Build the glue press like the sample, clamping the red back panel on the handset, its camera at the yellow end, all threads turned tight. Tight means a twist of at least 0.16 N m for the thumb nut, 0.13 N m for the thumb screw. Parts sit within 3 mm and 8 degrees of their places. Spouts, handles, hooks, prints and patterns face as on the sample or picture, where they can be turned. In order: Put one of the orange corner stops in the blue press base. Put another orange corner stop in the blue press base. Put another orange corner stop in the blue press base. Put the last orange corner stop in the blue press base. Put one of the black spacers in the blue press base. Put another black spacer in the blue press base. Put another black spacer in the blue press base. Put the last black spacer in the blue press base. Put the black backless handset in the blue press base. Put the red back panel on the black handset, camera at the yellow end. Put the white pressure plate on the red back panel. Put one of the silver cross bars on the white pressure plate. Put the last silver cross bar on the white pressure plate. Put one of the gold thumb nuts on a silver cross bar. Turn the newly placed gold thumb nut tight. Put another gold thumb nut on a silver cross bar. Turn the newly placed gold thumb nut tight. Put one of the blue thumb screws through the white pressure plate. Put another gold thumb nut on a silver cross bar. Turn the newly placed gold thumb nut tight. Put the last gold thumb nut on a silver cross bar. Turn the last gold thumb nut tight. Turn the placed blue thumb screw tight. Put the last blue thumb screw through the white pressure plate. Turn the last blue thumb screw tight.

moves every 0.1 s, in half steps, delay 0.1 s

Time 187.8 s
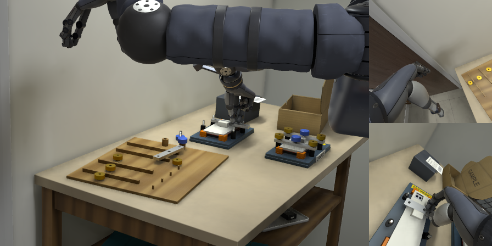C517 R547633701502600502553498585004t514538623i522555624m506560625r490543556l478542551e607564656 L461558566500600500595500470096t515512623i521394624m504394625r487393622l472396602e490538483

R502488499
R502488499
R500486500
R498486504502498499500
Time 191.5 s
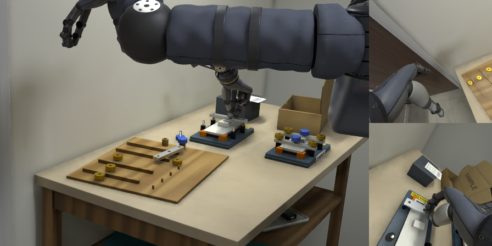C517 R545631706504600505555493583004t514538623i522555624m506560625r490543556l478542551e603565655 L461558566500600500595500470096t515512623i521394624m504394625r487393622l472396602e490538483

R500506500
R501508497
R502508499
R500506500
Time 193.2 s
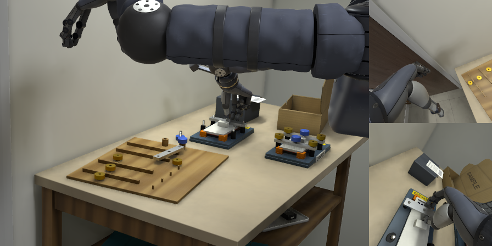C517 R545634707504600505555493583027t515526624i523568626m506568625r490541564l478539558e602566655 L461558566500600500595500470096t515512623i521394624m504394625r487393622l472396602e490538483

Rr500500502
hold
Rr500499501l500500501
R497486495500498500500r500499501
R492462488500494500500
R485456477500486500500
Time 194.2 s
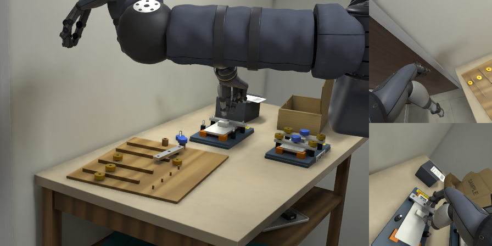C517 R538626697503600506535493593027t515525625i523568626m506568625r490540566l479539560e606563656 L461558566500600500595500470096t515512623i521394624m504394625r487393622l472396602e490538483

R463498448498462501500
R463500448500462500500
R462500446500462500500
R462500446498462501500
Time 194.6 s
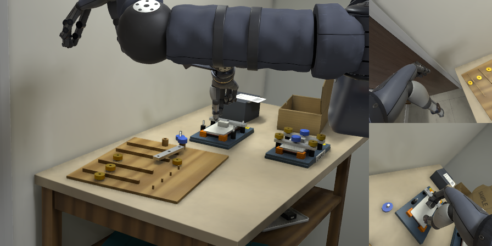C517 R530626685501600507507493600027t515526625i523568626m506568625r490540566l479539560e607563656 L461558566500600500595500470096t515512623i521394624m504394625r487393622l472396602e490538483

R462500446498462501500e497496502
R463500448498462501500
R463498448500462500500
R462500446499462498500
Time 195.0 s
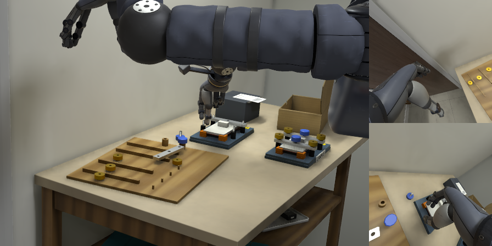C517 R522626674499600506479494597026t515526625i523568626m506568625r490540566l479539560e607563656 L461559566500600500595500470096t515512623i521394624m504394625r487393622l472396602e490538483

R461500447497462499500
R461500447498464501500
R462502446498464501500
R463504448500462500500
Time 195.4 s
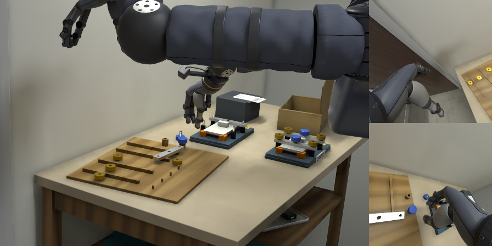C517 R513626662498600505452495588026t515526625i523568626m506568625r490540566l479539560e604565656 L461558566500600500595500470096t515512623i521394624m504394625r487393622l472396602e490538483

R463504448500462500500
R463506448500462500500
R463512448498462501500
R469518456498466501500
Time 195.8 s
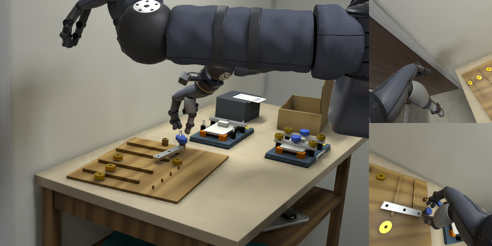C517 R505628650497600504429495570026t515526625i523568626m506568625r490540566l479539560e601568654 L461558566500600500595500470096t515512623i521394624m504394625r487393622l472396602e490538483

R478522469500474500500e485504495
R484522479500482500500
R491516487500488500500
R497510492
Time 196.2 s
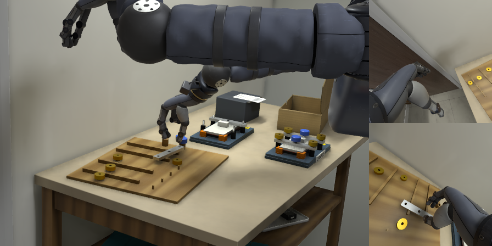C517 R500632644497600503417495556026t515526625i523568626m506568625r490540566l479539560e598569653 L461559566500600500595500470096t515512623i521394624m504394625r487393622l472396602e490538483

R499504498498498501500
hold
hold
R502500499
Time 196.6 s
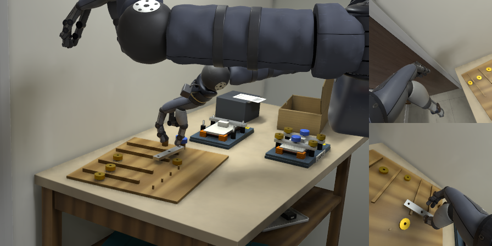C517 R500633643496600502416496555026t515526625i523568626m506568625r490540566l479539560e598569653 L461559566500600500595500470096t515512623i521394624m504394625r487393622l472396602e490538483

hold
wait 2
R500508500
R500516500
R502520499
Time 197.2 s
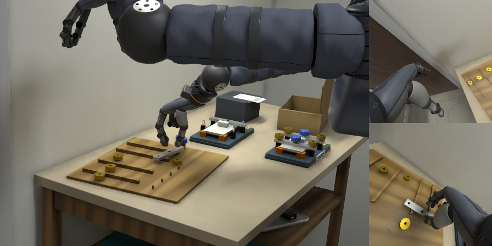C517 R500635643496600502416496555026t515526625i523568626m506568625r490540566l479539560e598570653 L461558566500600500595500470096t515512623i521394624m504394625r487393622l472396602e490538483

R502520499
R500520500
R500518500
R500514500
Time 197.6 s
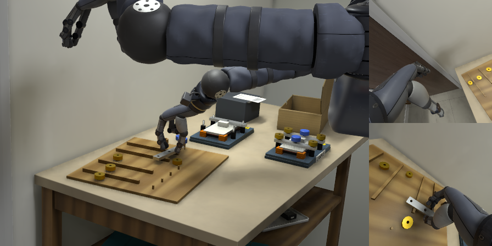C517 R500639643496600502416496555026t515526625i523568626m506568625r490540566l479539560e598572652 L461558566500600500595500470096t515512623i521394624m504394625r487393622l472396602e490538483

R500510500
hold
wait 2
Rt500505500i500494500m500495500
hold
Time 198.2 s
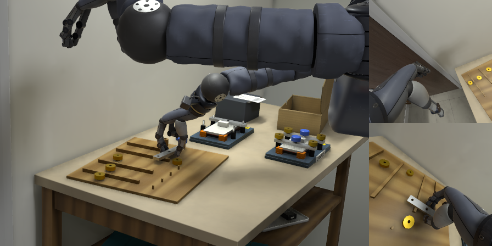C517 R500641643496600502416496555026t515526625i523567626m506568626r490540566l479539560e598572652 L461558566500600500595500470096t515512623i521394624m504394625r487393622l472396602e490538483

Rt500505500i500493500m500494500
Rt500505500i500493500m500494500
Rt500500499i500499500m500494500
Rt501512496i499493497m500495497r500500499l500500499
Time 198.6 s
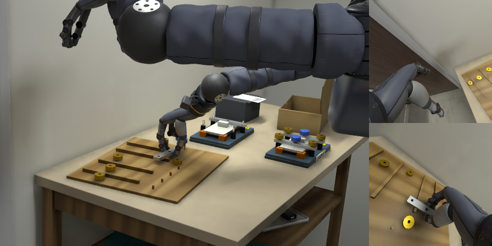C517 R500640643496600502416495555017t515529625i524561627m506562626r490540566l479539560e598572652 L461558566500600500595500470096t515512623i521394624m504394625r487393622l472396602e490538483

Rt503525491i498489495m499491495r500500497l501500497
Rt504534486i497485494m499488493
Rt504532487r500500497l501501497
Ri498484494m499487494r500500497l501500497
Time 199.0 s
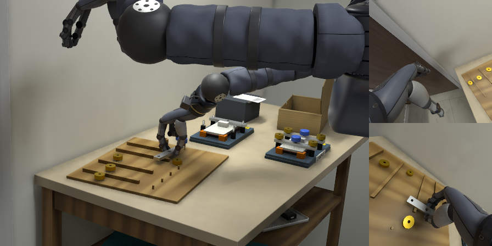C517 R500641643496600502416496555014t515532624i523560626m506561625r490540563l479539557e598572652 L461559566500600500595500470096t515512623i521394624m504394625r487393622l472396602e490538483

Rr500500497l500500498
Rr500500497l500500498
hold
R498500497m500487493r500501497l500501498
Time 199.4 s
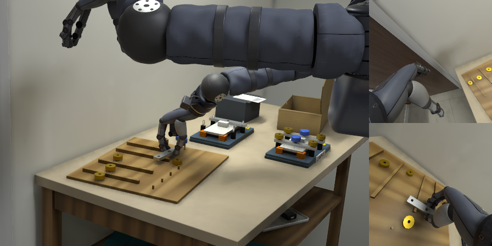C517 R500641643496600502416496555014t515532624i524560626m505561625r490540560l479540554e598572652 L461558566500600500595500470096t515512623i521394624m504394625r487393622l472396602e490538483

R496498493
R493498490
R488498486r499501499l500501499
R487498484
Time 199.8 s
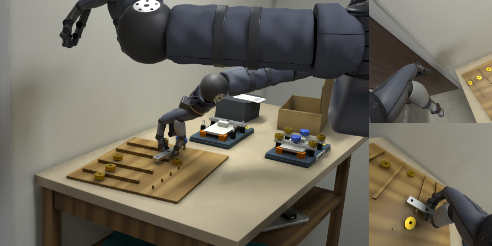C517 R499640642496600502416496555014t515532624i525560626m506561625r490541557l479540552e596573651 L461558566500600500595500470096t515512623i521394624m504394625r487393622l472396602e490538483

R488500486
R490500488m500487494r500501499l500501499
R494500494
R498500497
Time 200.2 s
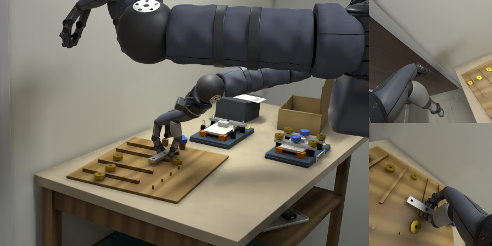C517 R497640639496600502416496555014t515532624i525560626m507561625r490542556l478542551e594575650 L461559566500600500595500470096t515512623i521394624m504394625r487393622l472396602e490538483

hold
hold
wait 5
Rt502516495i498492497m499493497
Rt500499500i500499500m500499500
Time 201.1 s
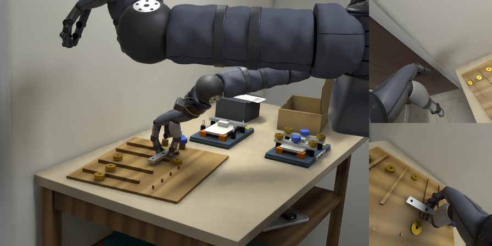C517 R496641639496600502417495555014t515531624i524560626m507561625r490542556l478542551e594575650 L461558567500600500595500470096t515512623i521394624m504394625r487393622l472396602e490538483

Rt500499500i500502500m500501500
Rt500498500i500503500m500503500
R499500498t500498500i500504500m500504500
Rt500496500i500507500m500506500r500499502l500499501
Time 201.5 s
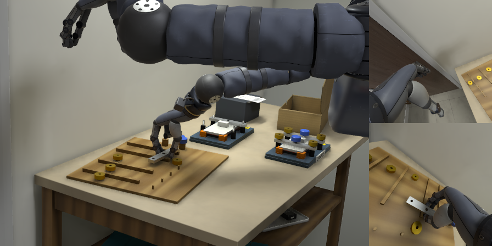C517 R496641639496600502416496555020t515528625i524563625m507564625r490542556l478542551e594575650 L461558566500600500595500470096t515512623i521394624m504394625r487393622l472396602e490538483

Ri500507500m500504500r500497503l501498505
Rt500498500i500506500r500499506l500499503
Ri500501500m499500500r500499504l501498505
Rt501500500r500500503l501499504
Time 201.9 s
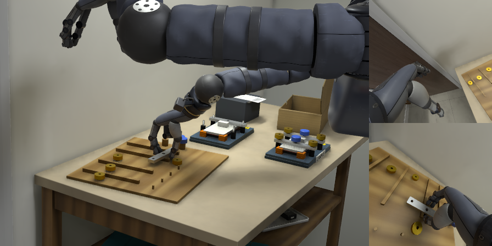C517 R496641638496600502416496555029t514525624i524570625m507568625r490540561l478540555e594575650 L461558566500600500595500470096t515512623i521394624m504394625r487393622l472396602e490538483

Ri500498500r500500502
Rr500500502l500500502
R501498502r500500502l500500502
R504498507r500500502
R509500513r500500502
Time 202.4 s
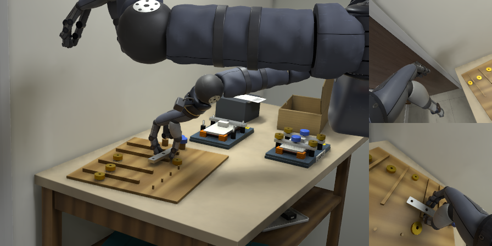C517 R496640639496600502416496555028t515525624i524568625m506568625r490540564l479539559e594575650 L461558566500600500595500470096t515512623i521394624m504394625r487393622l472396602e490538483

R514500517
R514500517
R510500515
R507500510
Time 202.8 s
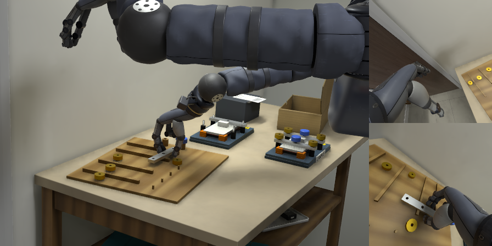C517 R499640642496600502416495555028t515525624i524568625m506568625r490540566l479539560e597573651 L461558566500600500595500470096t515512623i521394624m504394625r487393622l472396602e490538483

R504500507
hold
hold
hold
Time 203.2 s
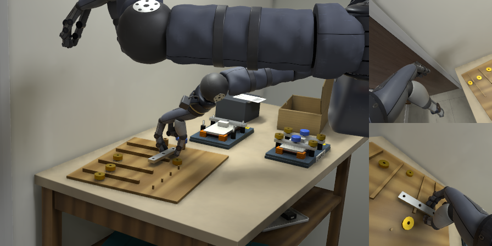C517 R500640644496600502416496555028t515525624i524568625m506568625r490540566l479539560e598573651 L461558566500600500595500470096t515512623i521394624m504394625r487393622l472396602e490538483

hold
Rt500505500i500495500m500495500
hold
Rt500505500i500494500m500495500
Rt500505500i500494500m500495500
Rt499500500i500494500m500497500
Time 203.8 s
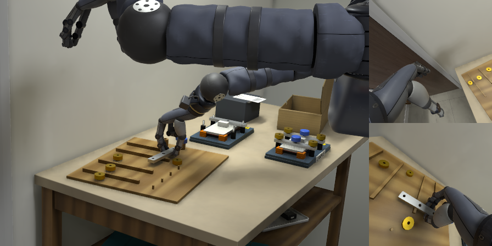C517 R500640644496600502416496555018t515530625i524562626m506562626r490540566l479539560e598573651 L461558566500600500595500470096t515512623i521394624m504394625r487393622l472396602e490538483

Rt500507498i499497499m500497499
Rt502519493i498493496m500493496r500501498l500500498
Rt504531488i497489495m499488494r500500497
Rt504531487i497486494m499487493r500500497l501500497
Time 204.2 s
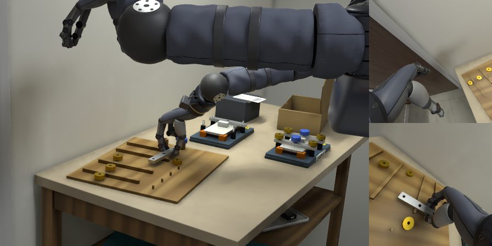C517 R500640644496600502416496555015t515532624i524561625m506561625r490540564l478539558e598573651 L461559566500600500595500470096t515512623i521394624m504394625r487393622l472396602e490538483

Ri498484494m499486493r500500497
Rt503529488i498484494r500500497l501501497
Rr500500497
Rr500500497l500500498
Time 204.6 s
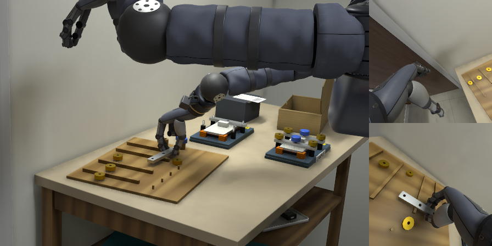C517 R500640644496600502416496555014t515532624i524561625m506561625r490540560l479540555e598573651 L461558566500600500595500470096t515512623i521394624m504394625r487393622l472396602e490538483

Rr500501497l500500498
hold
R501500502r500501498l500501498
hold
hold
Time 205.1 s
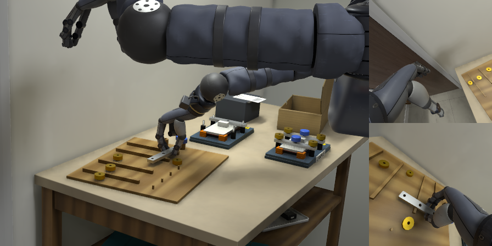C517 R500641644496600502416496555014t515532624i524561625m506561625r490541557l479541552e598573651 L461558566500600500595500470096t515512623i521394624m504394625r487393622l472396602e490538483

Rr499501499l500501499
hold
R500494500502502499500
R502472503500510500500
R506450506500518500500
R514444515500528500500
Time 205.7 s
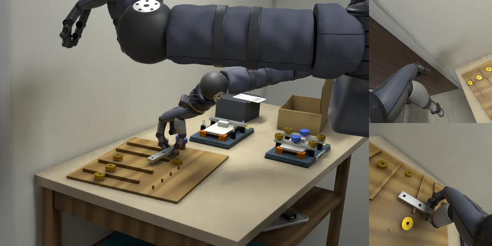C517 R500637644496600503419496559014t515532624i524561625m506561625r490542556l478542551e598571652 L460559566500600500595500470096t515512623i521394624m504394625r487393622l472396602e490538483

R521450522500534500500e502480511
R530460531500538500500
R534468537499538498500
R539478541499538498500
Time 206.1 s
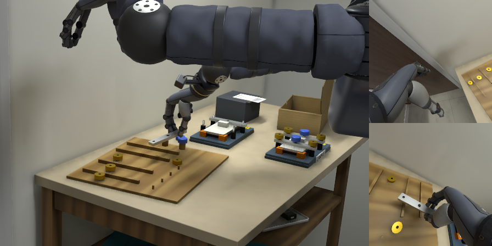C517 R505627650497600503437496578014t515532624i524560625m506561625r490542556l478542551e600567654 L461559566500600500595500470096t515512623i521394624m504394625r487393622l472396602e490538483

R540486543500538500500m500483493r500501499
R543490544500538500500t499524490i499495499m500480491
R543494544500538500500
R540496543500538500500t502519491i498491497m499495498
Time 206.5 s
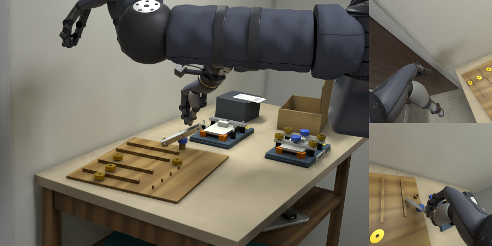C517 R514624659498600503462496592000t516545621i523553623m506550620r490543556l478542551e604565655 L461558566500600500595500470096t515512623i521394624m504394625r487393622l472396602e490538483

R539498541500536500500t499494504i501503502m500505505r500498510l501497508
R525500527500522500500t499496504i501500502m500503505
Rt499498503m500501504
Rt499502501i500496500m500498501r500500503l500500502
